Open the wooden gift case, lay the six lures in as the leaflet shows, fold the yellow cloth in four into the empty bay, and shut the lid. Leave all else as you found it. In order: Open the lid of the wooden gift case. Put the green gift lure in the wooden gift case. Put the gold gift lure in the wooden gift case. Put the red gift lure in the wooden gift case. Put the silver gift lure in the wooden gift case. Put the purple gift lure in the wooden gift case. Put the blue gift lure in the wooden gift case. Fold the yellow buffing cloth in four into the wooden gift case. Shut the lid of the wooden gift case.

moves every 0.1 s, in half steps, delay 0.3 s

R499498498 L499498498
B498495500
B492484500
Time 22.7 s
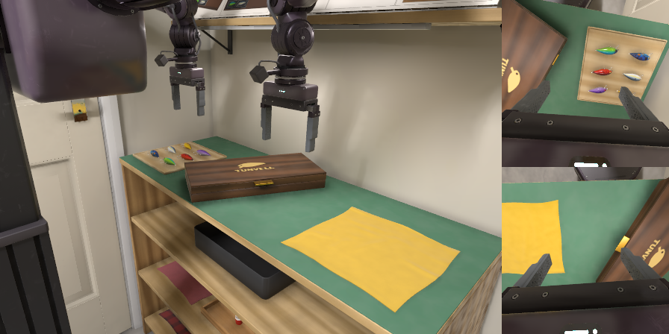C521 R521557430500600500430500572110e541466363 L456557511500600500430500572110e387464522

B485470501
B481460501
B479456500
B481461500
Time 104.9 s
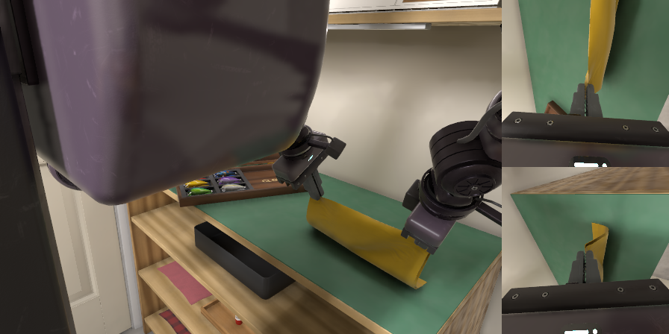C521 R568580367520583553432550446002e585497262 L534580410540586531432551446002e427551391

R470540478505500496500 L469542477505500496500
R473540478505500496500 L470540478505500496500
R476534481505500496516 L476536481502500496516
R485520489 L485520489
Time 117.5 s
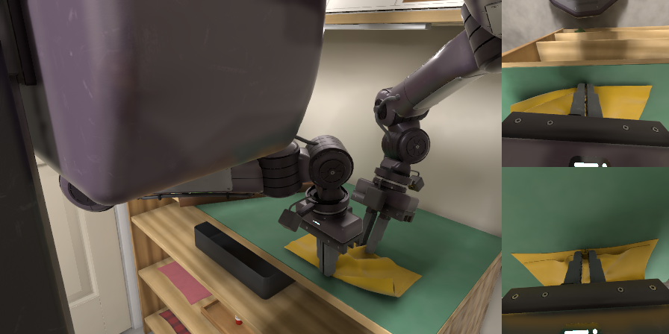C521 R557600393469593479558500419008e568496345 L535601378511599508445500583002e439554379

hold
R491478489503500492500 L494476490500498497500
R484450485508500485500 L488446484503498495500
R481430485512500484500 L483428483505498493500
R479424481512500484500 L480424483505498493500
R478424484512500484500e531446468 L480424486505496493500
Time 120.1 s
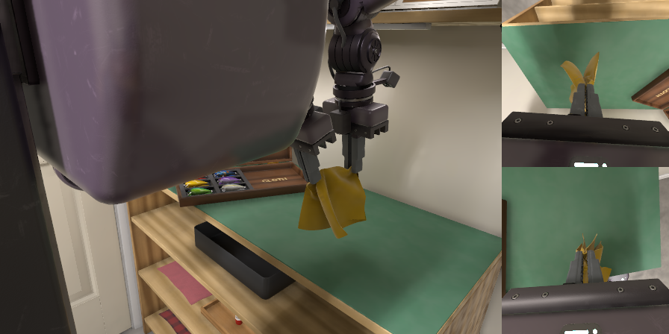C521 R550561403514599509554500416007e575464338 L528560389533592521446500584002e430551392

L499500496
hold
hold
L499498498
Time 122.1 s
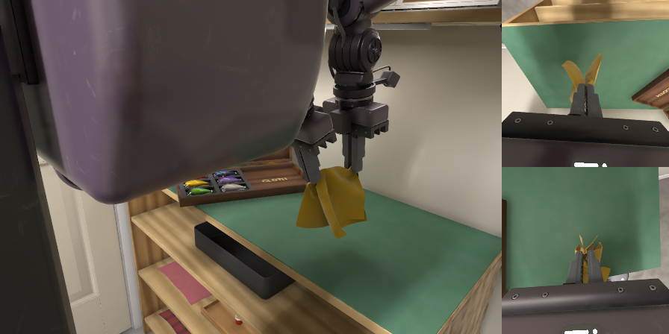C521 R550561403513599509554500416007e575464338 L528560389533592521446500584002e430551392

B498543531
B497550537
B496555540
B496556541
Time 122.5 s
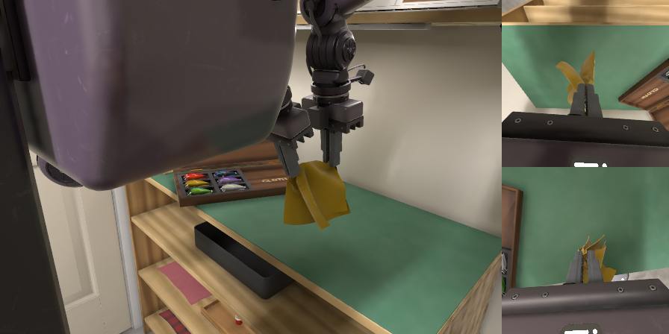C521 R538561414513599510559501419007e568464349 L517560399532592523442500581002e421551396

B497554540
B497550538
R502500496500500500490 B497544533
B498535527
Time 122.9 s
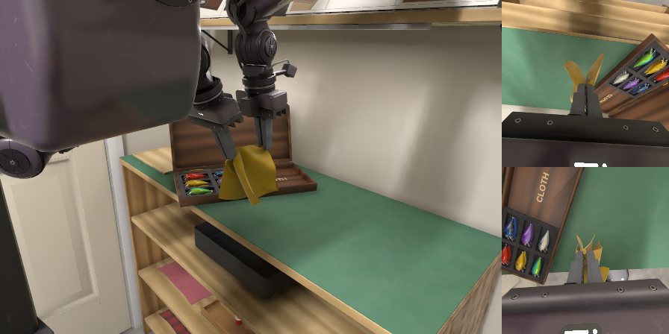C521 R506561439512599511568500427005e546464376 L487560421529592526432501573002e394551405

R504498494 B499525519
B499513510
hold
hold
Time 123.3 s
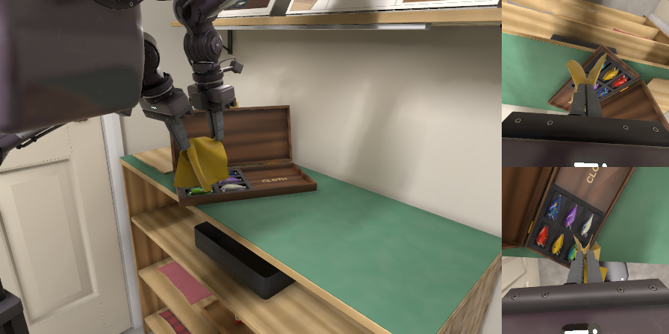C521 R480561454511599512575499434005e525464398 L463560435527592529425501566002e371551411

hold
hold
hold
hold
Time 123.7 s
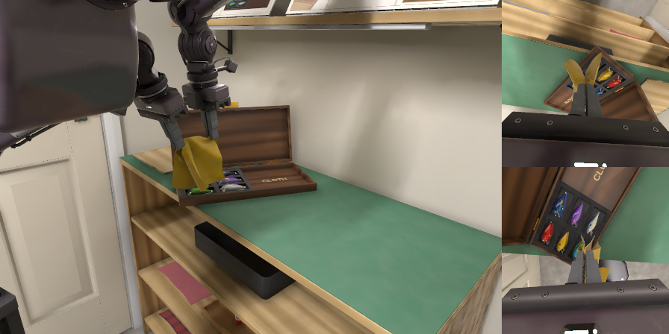C521 R479561455510599512576500435003e521464401 L462560435526592529425500566002e368551412

hold
hold
hold
hold
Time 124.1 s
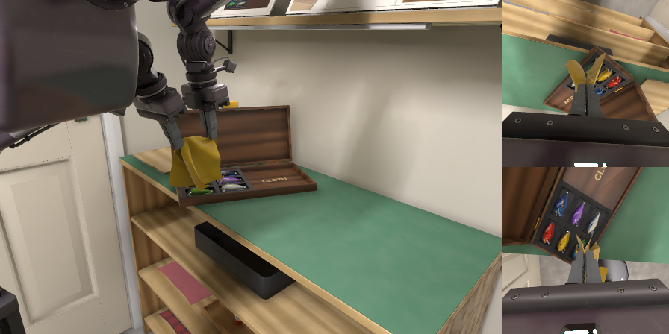C521 R478561456511599512576500435003e521464401 L461560436526592529425501566002e367551411

hold
hold
hold
hold
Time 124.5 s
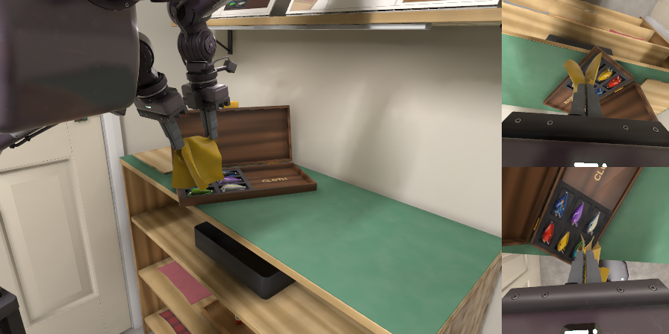C521 R478561455511599512576500435003e521464401 L461560436526592529425500566002e367551411

R521498517511508504500 L517498523511508506500
R546498538524516509500 L535498548523514512500
R560498550530520513500 L550498561526518514500
R563498551532522512500 L553498564528522514500
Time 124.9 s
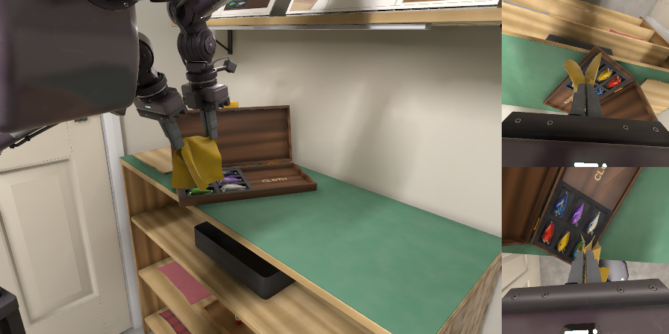C521 R478561456510599513575501434003e521464401 L462560437526592530425499566002e367551411

R553496544528520509500 L542496553524520509500
R540496535522516505500 L530496541520516506500
R541494536524518504500 L532496545523518507500
R550496541527520505500e524516476 L538496555525520506500
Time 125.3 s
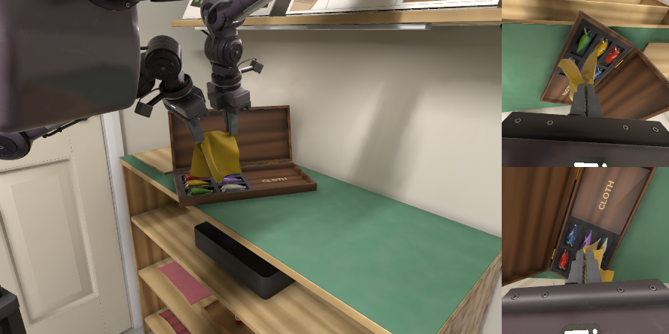C521 R492561467506594533563522425003e531467393 L472560451522587545437478574002e376549424

R548498538522518505500e518512481 L539498552522518505500
R544498533520518504500e512514488 L535498543518516505500
R544498535523520503500e512520488 L538498544520520504500
R548496538526522504500e511522491 L543498551524522504500
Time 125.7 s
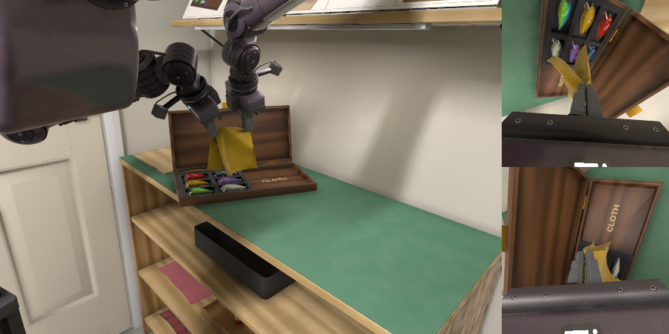C521 R502560476508587548551538423003e537470387 L480560462525579556449462577002e380544434

R547496536523520503500 L540496550521520503500
R544496533521520502500 L536496545519520502500
R551496538522524501500 L546496552522524501500
R560496545527528501500 L554496561525528502500
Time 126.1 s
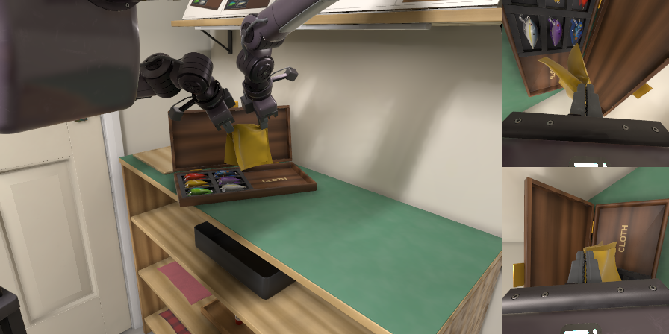C521 R512560484514578561538552424003e540474384 L490560473530570564462447576002e384536445

R553498539524524500500 L545496556522524501500
R537498527518518501500 L531498539515518500500
R518496511509510500500 L515496518509510500500
L503496501
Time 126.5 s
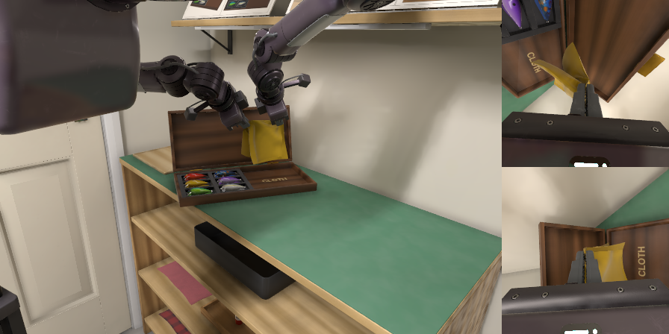C521 R526560495527566570522567429003e541480384 L502559487543559569478433571002e388522457

hold
hold
hold
hold
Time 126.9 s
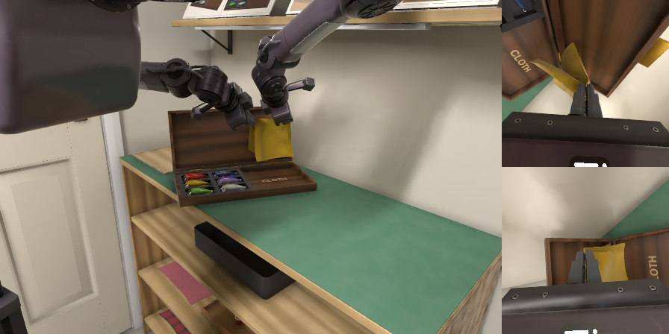C521 R528559496530563572519570431003e540481384 L504559490546556569481430569002e389520459

R497500499 L497498499
R496498500e493500508
Re491496509
L497498499
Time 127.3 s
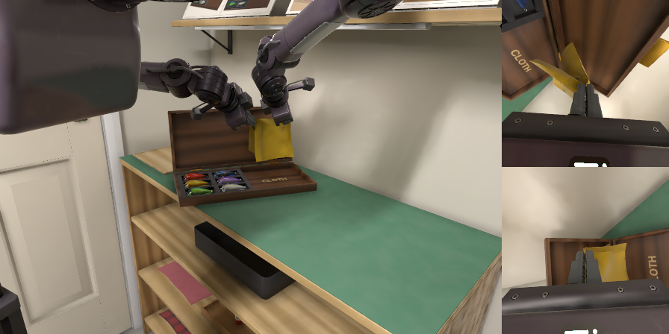C521 R529560496530563572519570431003e540481384 L504559490546556569481430569002e389520459

hold
hold
hold
hold
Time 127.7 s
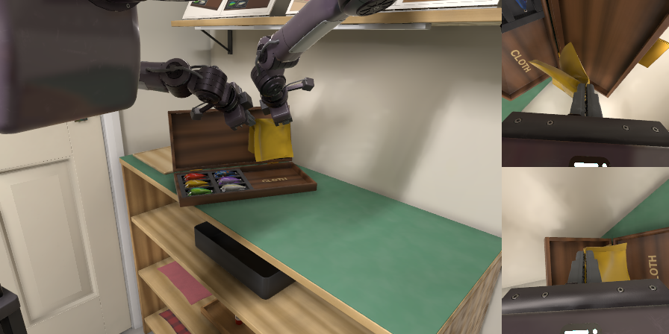C521 R528560496530563572519570431003e540480385 L504559490546556569481430569002e389520459

hold
hold
hold
hold
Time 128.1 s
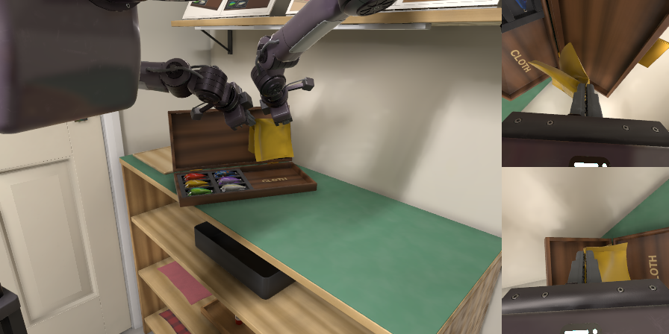C521 R528560496530563572519570431003e540480385 L504559490546556569481430569002e389520459

R493510519 L493510519
R489524538 L487524539
R487530543499500498500 L483530545497500499500
R486530537497500499500 L486532537
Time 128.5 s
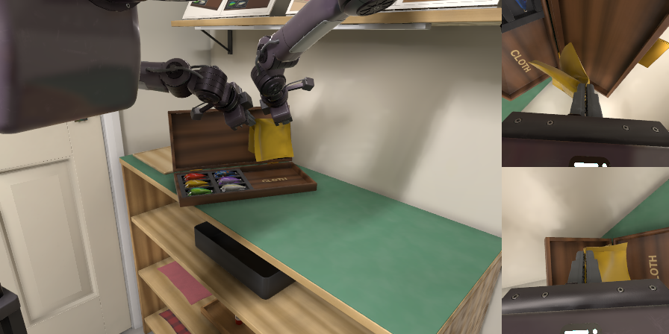C521 R528560497530563572519570431003e540480385 L504559490546556569481430569002e389520459

R490532522 L490534522
R497534508 L495532509
R498536501 L498534501
R499532498 L499532498
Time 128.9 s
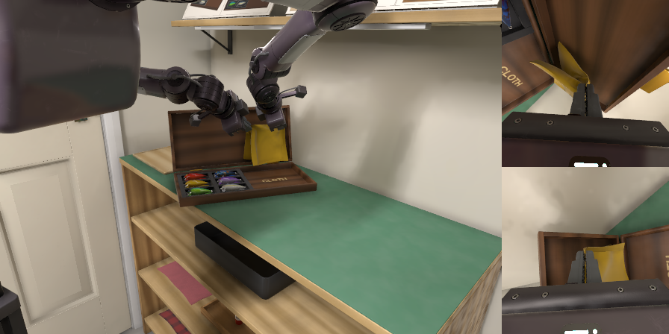C521 R525567506530564571519569430003e533485393 L501567499546557568481431570002e387520459

R499518498 L497520499
R499504498
R499498498
hold
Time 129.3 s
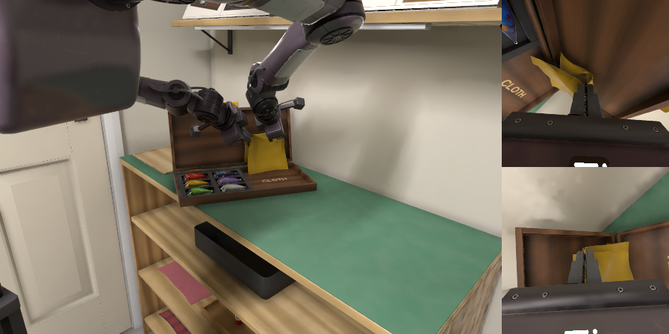C521 R525575507530564571519569430003e529491395 L501574500546557569481431570002e387520458

hold
hold
hold
R500496496
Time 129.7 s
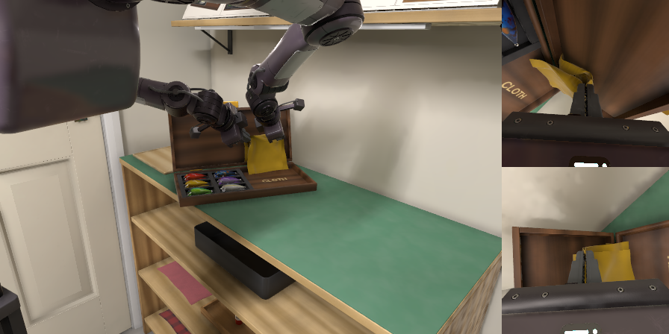C521 R525575507530564571519569430003e529491395 L501575500546557568481431570002e387521458

hold
hold
hold
R506504475497500499500 L506502475497500499500
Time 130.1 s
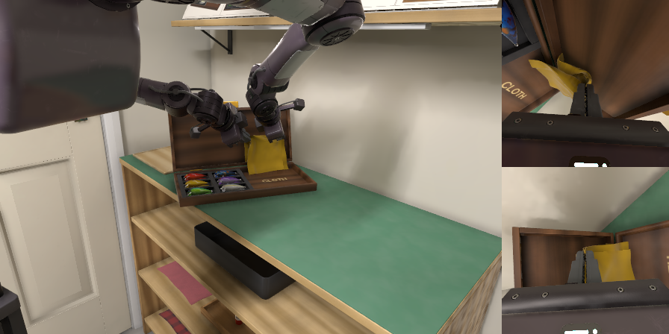C521 R525575507530564571519569430003e529491395 L501575500546557568481431570002e387521458

R513510450495500498500 L513508450495500498500e515506493
R515514441493500499500 L514514439493500499500
R516518440490500498500e517494484 L515518441490500498500
R515524441485500496500 L515526441485500496500
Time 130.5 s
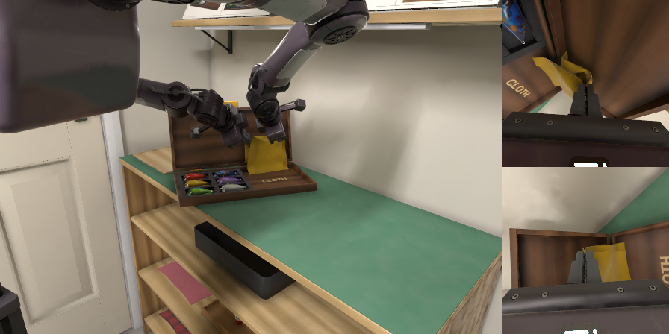C521 R526576504530565570519567429003e531490394 L502575497546558567480433571002e388521458

R514530443482500495500 L513530441482500495500
R513532446482500495500 L513532446482502495500
R513532450484500494500 L513530450485502496500
R511530456487502495500 L509528456488500497500
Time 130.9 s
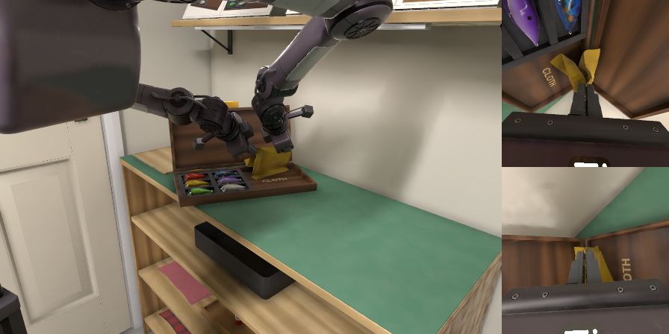C521 R530580490532570564521560423003e536488388 L505580484548563562479440577002e390525455

R509528461489502496500 L507530462489500496500
R508528465490500498500 L508528464490500498500
R507530466490500498500 L507528466490500498500
R507528466492500497500 L507528466492500497500
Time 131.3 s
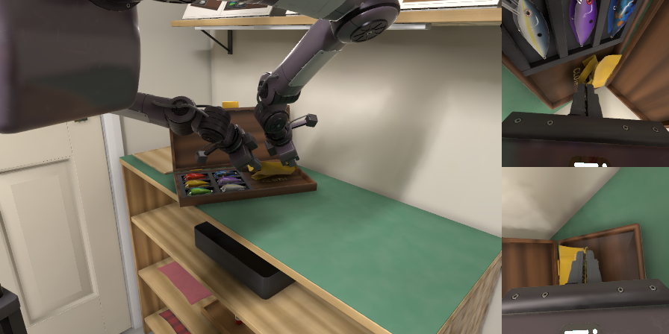C521 R533588480535576555523550417003e538489386 L508587474550568554477450583002e392530450

R506524471493500499515 L506526469492500497516
R504514480496500500500 L502514481
hold
hold
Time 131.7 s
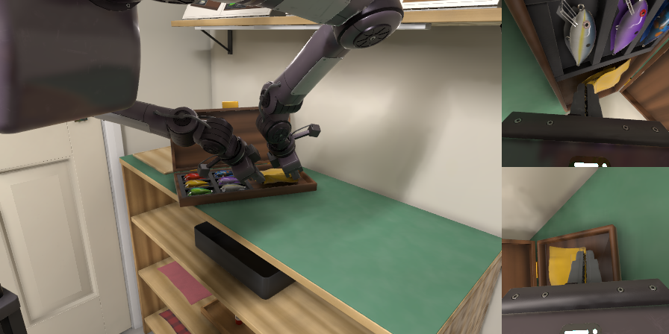C521 R535594473536579550524544414003e539491384 L510594466551570550477456587002e394533447

hold
hold
hold
hold
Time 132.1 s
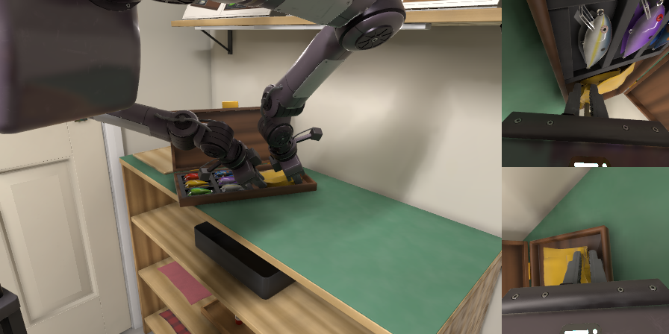C521 R535596471536579549524543413018e539492384 L510596465551571549476457587018e395534446

hold
hold
R496498500
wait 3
R492468493e503480501 L490468492
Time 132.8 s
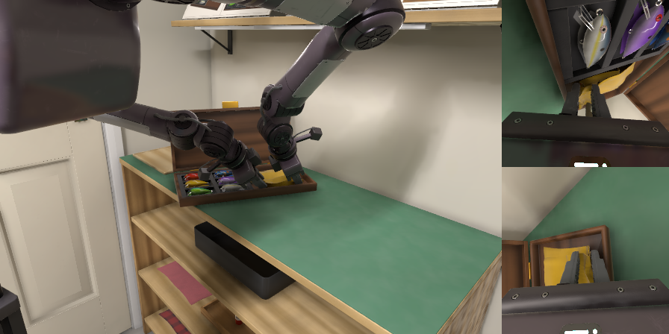C521 R535596472536579549524543413018e539492384 L510595465551571549476457587018e394534446

R484440485500500500540 L478442486500500500522
R472436491500500500540 L462448489496498495500e458498510
R458448499501500502540 L443468495490494492500e440502503
R431448516504500505540 L415482506482490489500e410508491
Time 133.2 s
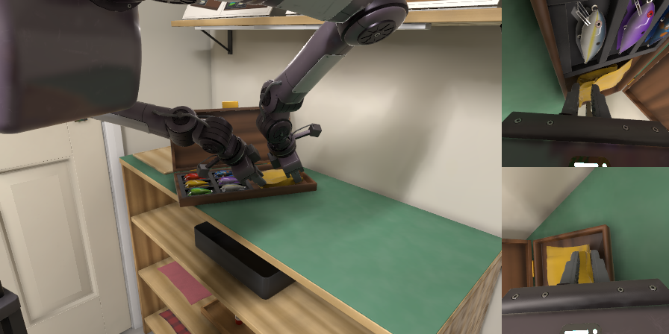C521 R534591471536579549523543413018e540490384 L509591464551571549476457587018e393534446

R409448526505498506540 L393490511474488486500e388508481
R410452525503498507527 L394494513474488487500
R424458521503498507500 L406494512478488490500
R424460521502496508500 L411496512480486494500
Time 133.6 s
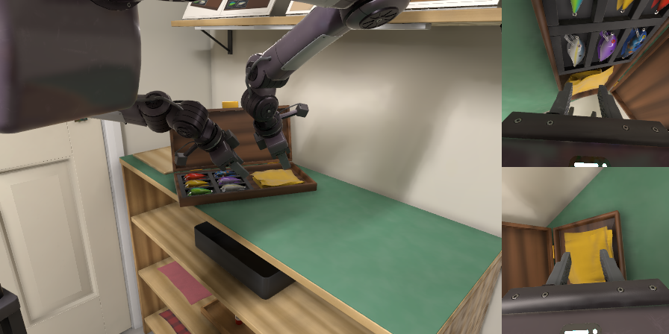C521 R519578473532579552523546414058e539484386 L491584464554573542467472590040e371535445

R420458523502494508500e466488537 L412498514480486496500e425474486
R426460521501494506500 L416498514483486497500
R434466519499492507500 L422498516484484499500
R427462522497490508500 L414498519484482503500
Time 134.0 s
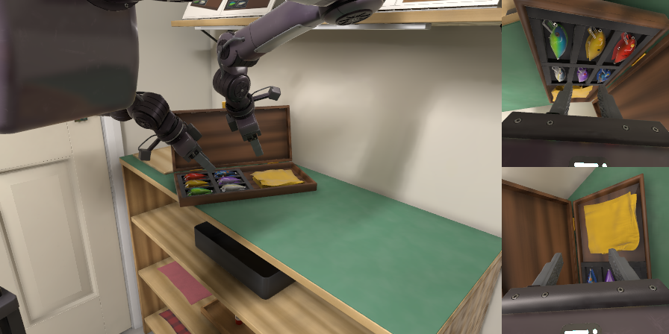C521 R504570478527580553522549415072e535484390 L472584467555576536458487590040e356533441

R419456524498490510500 L408498520483480506500
R422460522498490510500 L414498519484480507500
R432466520497488508500 L423498520486480508500
R420460523493484510500 L413500526488474512500
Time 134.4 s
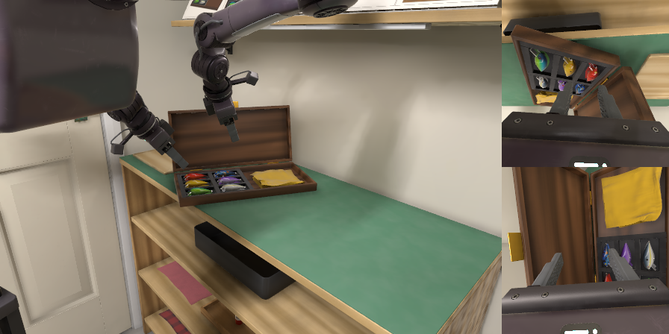C521 R485560484517582554525549417072e526480399 L451583472549581533445500584040e339523439

R407454527492482512500e445480534 L398500531488468517500e473456508
R415456526492484512500 L410498528490472516500
R438468517495488509500 L437498520492480512500
R468482508498494505500 L469500510497488508500
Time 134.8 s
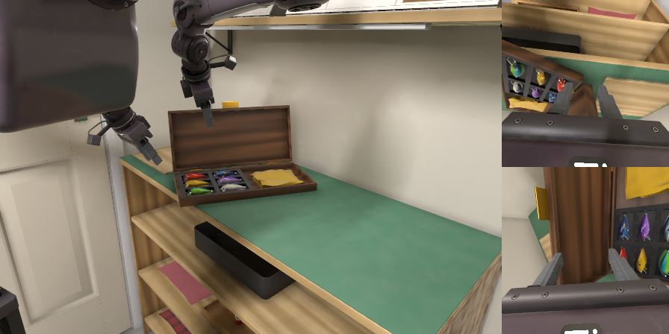C521 R469553489507585552530548417072e520479403 L433583477537587532432502573040e333517439

hold
L503498497
L501498497
hold
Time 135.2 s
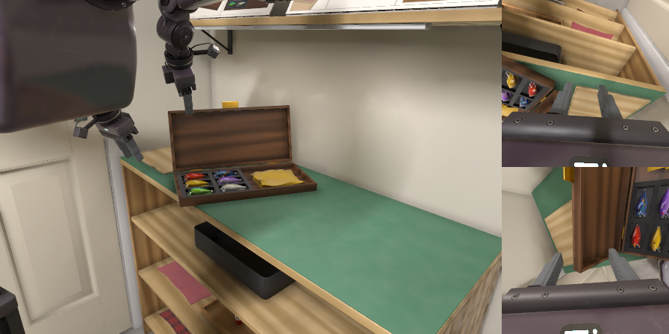C521 R457547493499587549533547418072e512476408 L421583481526591532423500563040e330511440

hold
R500500496
hold
hold
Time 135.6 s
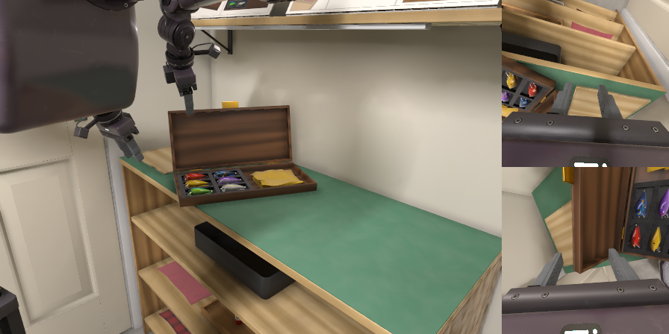C521 R458547493498587549533547418072e512476408 L421583481526591533423500563040e330511440

hold
hold
R501528513
R503558530
R503566531
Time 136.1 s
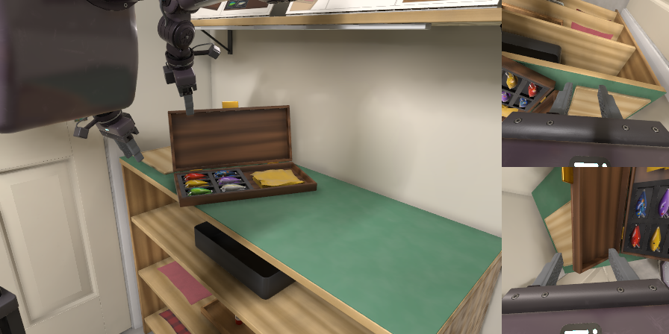C521 R458547493498587549533547418072e512476408 L421583481526591533423500563040e330511440

R505552520503502503500
R511516480510504508500
R519482441517506512500
R521472426517506514500 L501496493500500500500
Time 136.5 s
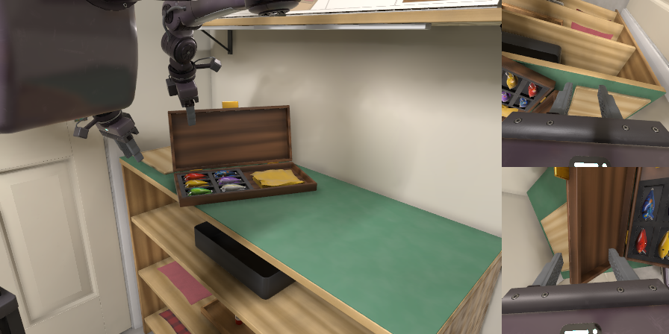C521 R458559499498587549533547418072e508483409 L421583481526591532423500563040e330511440

R519480430515504513500e568500451
R515490436511502510500
R514498439509500509500 L498500501
R517508435508498507500
